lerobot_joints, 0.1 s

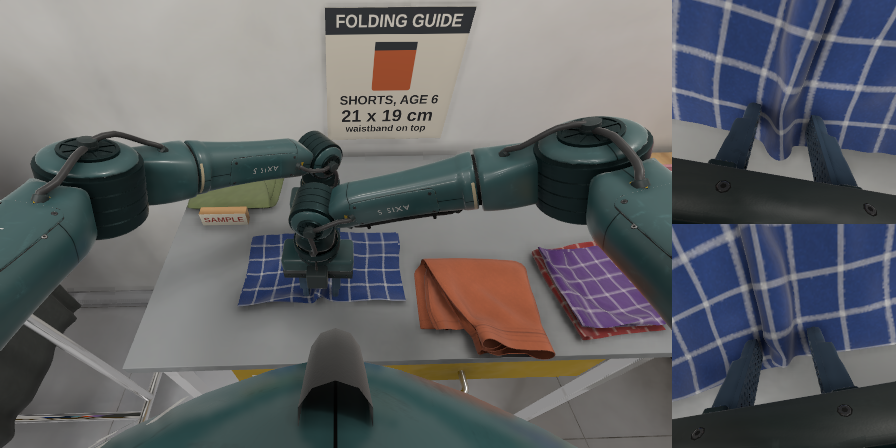R joints 83 6 -111 85 -97 68 -96, 418 27 794, 2 -1 -100, -2 -100 1, 42. L joints 79 6 -104 56 -91 71 52, 543 26 794, 1 -1 -100, 1 100 -1, 42. Torso joints 390. Base. Head 0 48. Camera 107 0 1316, 67 0 -74, 0 -100 0
{"right_j1.pos": 82.5, "right_j2.pos": 6.0, "right_j3.pos": -111.1, "right_j4.pos": 85.4, "right_j5.pos": -97.4, "right_j6.pos": 67.9, "right_j7.pos": -96.3, "right_grip.pos": 38, "left_j1.pos": 78.5, "left_j2.pos": 5.7, "left_j3.pos": -103.8, "left_j4.pos": 56.4, "left_j5.pos": -91.5, "left_j6.pos": 70.8, "left_j7.pos": 51.8, "left_grip.pos": 38, "t1.pos": 389.5, "forward.pos": 0.0, "left.pos": 0.0, "turn_left.pos": 0.0, "pan.pos": -0.1, "tilt.pos": 48.0}

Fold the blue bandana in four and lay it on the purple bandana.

{"right_j1.pos": 82.2, "right_j2.pos": 6.1, "right_j3.pos": -111.1, "right_j4.pos": 84.9, "right_j5.pos": -97.1, "right_j6.pos": 67.8, "right_j7.pos": -96.9, "right_grip.pos": 35, "left_j1.pos": 78.2, "left_j2.pos": 5.6, "left_j3.pos": -104.1, "left_j4.pos": 56.5, "left_j5.pos": -91.8, "left_j6.pos": 70.5, "left_j7.pos": 52.1, "left_grip.pos": 35, "t1.pos": 389.1, "forward.pos": 0.0, "left.pos": 0.0, "turn_left.pos": 0.0, "pan.pos": 0.0, "tilt.pos": 48.0}
